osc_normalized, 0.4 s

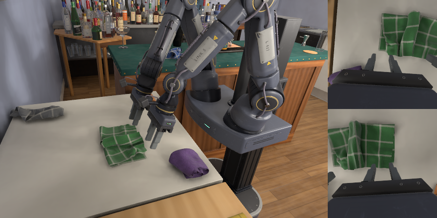R 481 -36 830, 33 0 -94, 0 -100 0, 38. L 469 135 839, 34 0 -94, 0 -100 0, 38. Base. Camera 685 681 1301, -37 -79 -49, -91 40 4

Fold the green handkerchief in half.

[-0.028, 0.003, -0.012, 0.000, -0.021, 0.000, 0.31, 0.000, 0.000, -0.005, 0.000, 0.000, 0.000, 0.31, 0.000, 0.000, 0.000]
